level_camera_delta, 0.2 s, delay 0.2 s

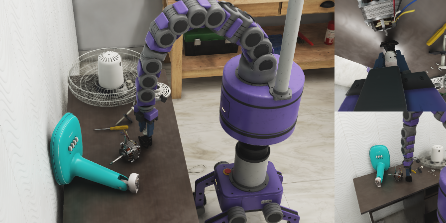R -87 1419 1625, -1 100 0, -73 0 68, 34. Base. Camera 1500, 0 63 78, 100 0 0

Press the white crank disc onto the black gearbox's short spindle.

R504506505500500500466 B500500500
